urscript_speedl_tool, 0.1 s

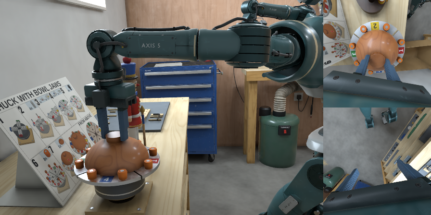R 401 120 1309, 0 100 0, -79 0 -61, 110. L -125 225 615, 0 100 0, 91 0 -41, 43. Base. Camera 403, -1 26 97, 100 6 0

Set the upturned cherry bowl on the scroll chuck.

speedl(in_tool([0.000, 0.000, 0.000, 0.00, 0.00, 0.00]), a=5) # right
rq_move(0) # right
speedl(in_tool([-0.001, -0.001, 0.006, 0.00, 0.00, 0.00]), a=5) # left
rq_move(179) # left
set_base([0.000, 0.000, 0.00])
